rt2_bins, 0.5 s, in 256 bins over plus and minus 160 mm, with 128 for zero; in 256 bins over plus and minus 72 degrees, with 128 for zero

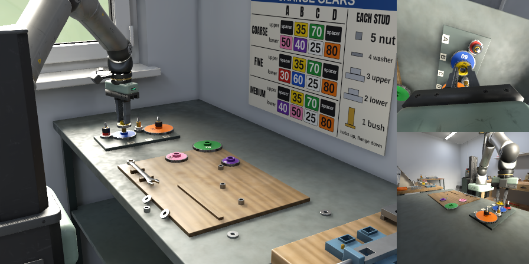R 504 -420 73, 0 0 -100, 95 33 0, 22. Base. Camera -875 54 506, 84 -45 -32, -48 -88 -1

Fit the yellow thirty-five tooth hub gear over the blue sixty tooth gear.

0 128 129 118 128 128 128 254 128 128 128
